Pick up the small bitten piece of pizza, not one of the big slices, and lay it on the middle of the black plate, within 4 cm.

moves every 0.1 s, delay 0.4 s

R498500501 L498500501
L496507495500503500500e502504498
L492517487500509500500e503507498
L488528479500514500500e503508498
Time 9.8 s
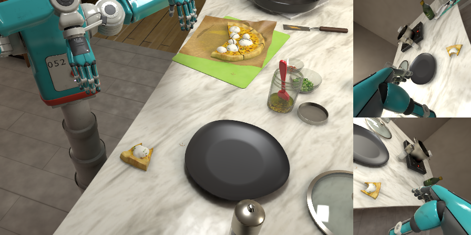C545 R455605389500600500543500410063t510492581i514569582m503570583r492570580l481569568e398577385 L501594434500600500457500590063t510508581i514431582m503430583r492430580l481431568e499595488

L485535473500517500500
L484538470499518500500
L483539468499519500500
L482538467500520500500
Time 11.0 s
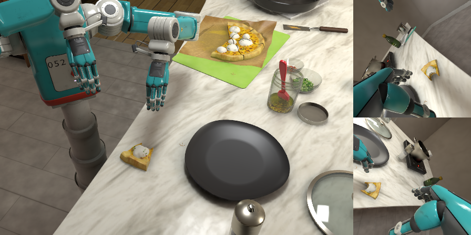C545 R455605389499600500543500410063t510492581i514569582m503570583r492570580l481569568e398577385 L486631400500600500521500598063t510508581i514431582m503430583r492430580l481431568e506615466

L491520483500508500500
L495515492
hold
hold
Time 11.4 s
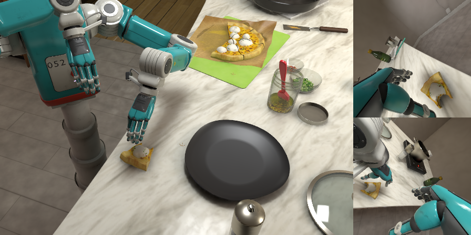C545 R455605389500600500543500410063t510492581i514569582m503570583r492570580l481569568e398577385 L478640383500600500546500589063t510508581i514431582m503430583r492430580l481431568e502624447

hold
L498499501
hold
hold
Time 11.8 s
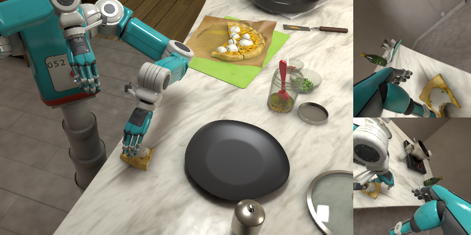C545 R455605389499600500543500410063t510492581i514569582m503570583r492570580l481569568e398577385 L476645380500600500550500587063t510508581i514431582m503430583r492430580l481431568e499627443

L497498502
hold
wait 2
L498512501
L498524501
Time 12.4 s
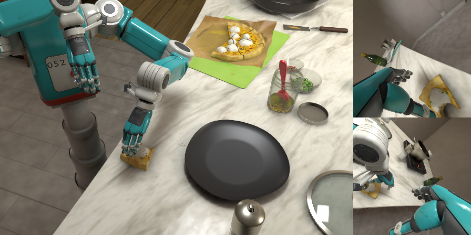C545 R455605389499600500543500410063t510492581i514569582m503570583r492570580l481569568e398577385 L476645380500600500550500587063t510508581i514431582m503430583r492430580l481431568e499627443

L499530501499499500500
L499529501
L499524501
L499517501
L498509501
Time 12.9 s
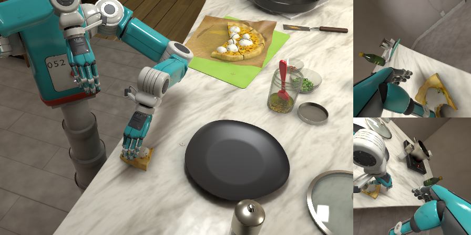C545 R455605389499600500543500410063t510492581i514569582m503570583r492570580l481569568e398577385 L476650380500600500550500587063t510508581i514431582m503430583r492430580l481431568e499629444

hold
hold
hold
L499501500t500488501i500512501m501513501r500512500l500509504
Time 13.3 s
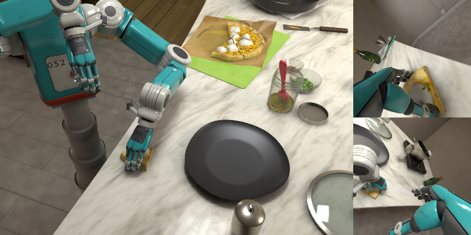C545 R455605389499600500543500410063t510492581i514569582m503570583r492570580l481569568e398577385 L476660380500600499549501587063t510508581i514431582m503430582r492430580l481431568e497633446

L499499500m500514501
Lt500487501i500511500r500511500l500509504
Lt500495501i500499500m500501500r500502500l500502501
Lt500491500i500502500m500502500r500503500l501503501
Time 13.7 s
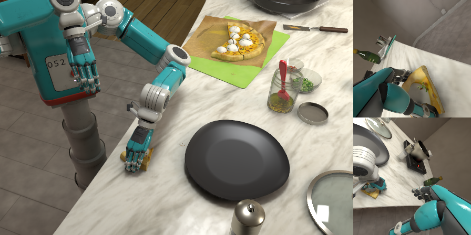C545 R455605389499600500543500410063t510492581i514569582m503570583r492570580l481569568e398577385 L476661380500600499549501587063t510507582i514433583m503431582r492432580l481433568e497633446

Lr500503500l501503500
hold
hold
Lt501492500i500502500m500503500r500502500l500501500
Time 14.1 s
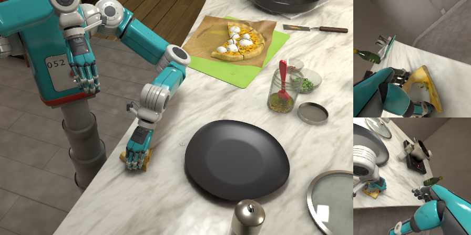C545 R455605389500600500543500410063t510492581i514569582m503570583r492570580l481569568e398577385 L476660380500600499549501587049t510498583i514440583m502439583r492441580l481441572e497633446

Lr500502500
Li500503500m500503500r500502500
L498500501r500502500
L498495501
L498489501t501492500i500503500m500502500r500502500l500501500
L498481501t500493500i500504500m500503500r500504500l500503500
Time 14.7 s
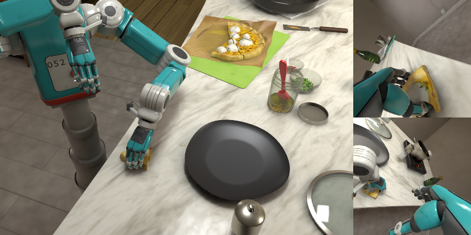C545 R455605389499600500543500410063t510492581i514569582m503570583r492570580l481569568e398577385 L476660380500600500549500587044t510496582i514443583m503441583r492445580l482445572e497633446

L498476501m500503500l500503500
L498476501t500497500m500503500r500505500l500503500
L498479501i500503499m500503500r500505500l500503500
L499487501l500503500
Lm500502500r500504499l500503500
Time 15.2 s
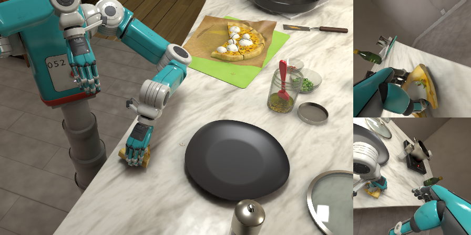C545 R455605389499600500543500410063t510492581i514569582m503570583r492570580l481569568e398577385 L476655380500600499549501587036t511490582i514445583m503444583r492447581l482446572e498631445

Li500502500
hold
Lr500502500l500501500
hold
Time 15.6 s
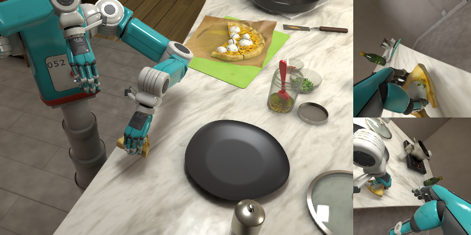C545 R455605389500600500543500410063t510492581i514569582m503570583r492570580l481569568e398577385 L476648380500600499549501587033t511490583i514448582m503447583r492450581l482450572e499629444

L503498501500497500500r500502500
L513496501500493500500l500501500
L524494500500488500500m500501500
L532493499500484499500
L538493500500482499500
L540494500500481500500
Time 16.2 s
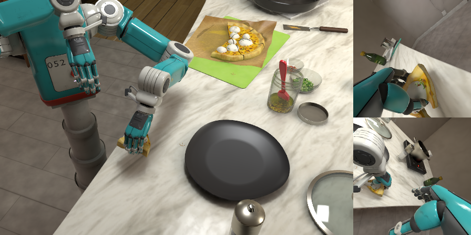C545 R455605389499600500543500410063t510492581i514569582m503570583r492570580l481569568e398577385 L477648380500600499547501588032t511490583i514448583m503448583r491452580l482452572e499628444

L540496500500481500500r500502500
L539497499500481500500
L540498499500481500500
L540499500500481499500
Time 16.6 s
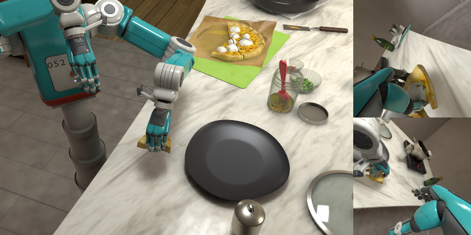C545 R455605389499600500543500410063t510492581i514569582m503570583r492570580l481569568e398577385 L490645380500600500527500596031t511489583i514448583m503448583r491452580l482453572e501626447

L540500500500481499500
L539501500500481499500
L538505499500481500500
L535512499500481500500
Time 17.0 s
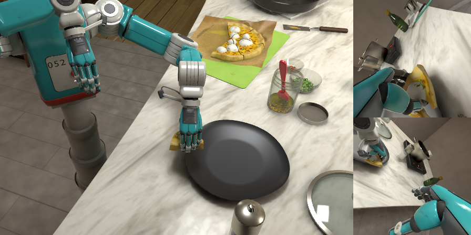C545 R455605389499600500543500410063t510492581i514569582m503570583r492570580l481569568e398577385 L511644379499600500496500600031t511489583i514448583m503448583r491453581l482453572e502623447

L528519500500485499500
L519524501500490499500
L510525501500495499500
L503520501
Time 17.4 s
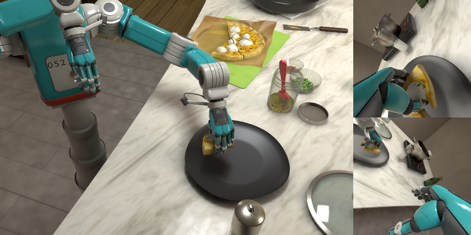C545 R455605389500600500543500410063t510492581i514569582m503570583r492570580l481569568e398577385 L529646378499600500467500595031t511489583i514448583m503448583r491453581l482453572e501621442

L498513501
L497505502
hold
hold
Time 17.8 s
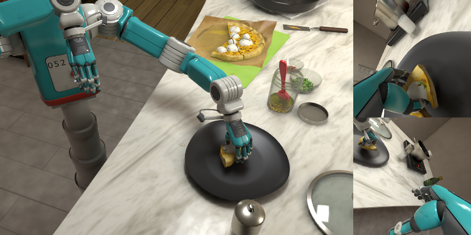C545 R455605389499600500543500410063t510492581i514569582m503570583r492570580l481569568e398577385 L537657378500600500456500590031t511489583i514448583m503448583r491453581l482453572e499623438

Lt499499500
Lt499501500i500500501m500499500r500499500l500499500
L497499501t499507501i500493502m500493501r500491501l499492500
Lt499515500i500486500m500486500r500484500l499484498
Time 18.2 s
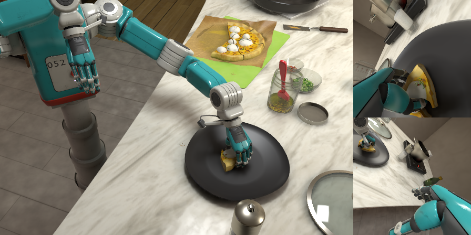C545 R455605389500600500543500410063t510492581i514569582m503570583r492570580l481569568e398577385 L537659378500600500456500590030t511489582i514448583m503448583r491453581l482453572e499623438

Lt499516499i500484499m500485500r501483500l499482496
Li500486497r501486499l501489497
Li500494499m500493500l501495498
Li500499500m500495500r500497499l501498499
hold
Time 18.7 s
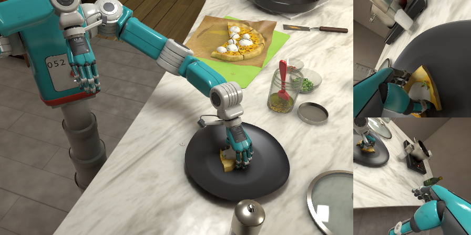C545 R455605389499600500543500410063t510492581i514569582m503570583r492570580l481569568e398577385 L537659378500600500456500590054t510501583i514437584m503437583r491439581l481438571e499623438

L497495502m500498499
L497488502
L496478503m500502500
L494469505
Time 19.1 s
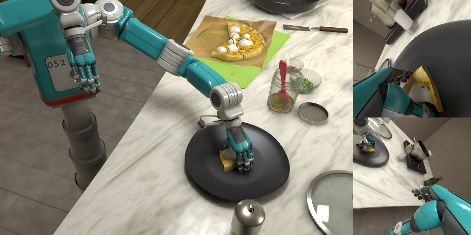C545 R455605389499600500543500410063t510492581i514569582m503570583r492570580l481569568e398577385 L537659378500600500456500590063t510506582i514431582m503430583r492432580l482433569e499623438

L489464510e509488512
L483463516
L479467520
L478472521
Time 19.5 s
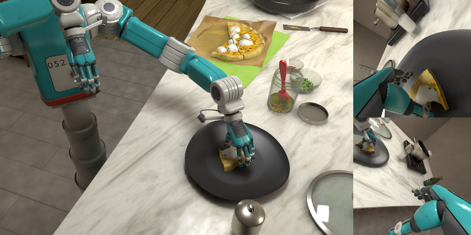C545 R455605389499600500543500410063t510492581i514569582m503570583r492570580l481569568e398577385 L536651379501600500456500590063t510506582i514432583m503431583r492432580l482433568e500621440

L479478519
L482483516
L488488511
L494494506
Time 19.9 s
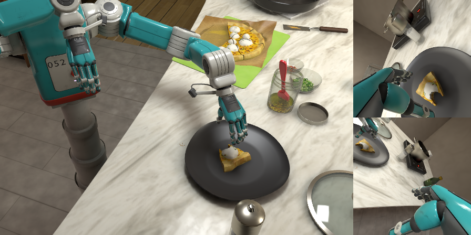C545 R455605389499600500543500410063t510492581i514569582m503570583r492570580l481569568e398577385 L529637386501600500456500590063t510507582i514432583m503431583r492432580l482433568e505618451

hold
hold
hold
hold
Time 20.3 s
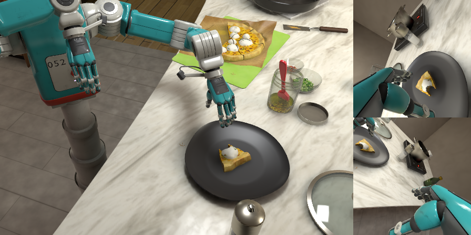C545 R455605389500600500543500410063t510492581i514569582m503570583r492570580l481569568e398577385 L524632391501600500456500590063t510507582i514432583m503431583r492432580l482433568e506616455

hold
hold
hold
hold
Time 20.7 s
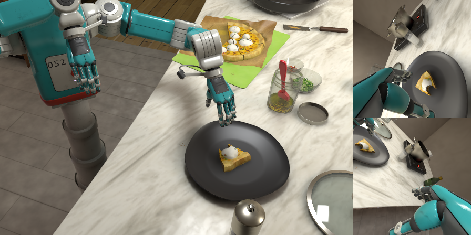C545 R455605389499600500543500410063t510492581i514569582m503570583r492570580l481569568e398577385 L524632391500600500456500590063t510507582i514432583m503431583r492432580l482433568e506616455

hold
hold
hold
hold
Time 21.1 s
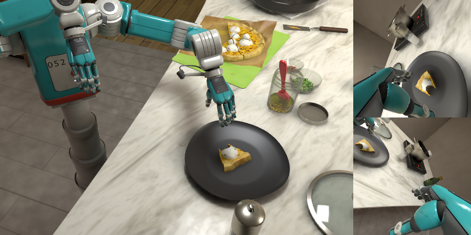C545 R455605389499600500543500410063t510492581i514569582m503570583r492570580l481569568e398577385 L524632391500600500456500590063t510507582i514432583m503431583r492432580l482433568e506616455

done
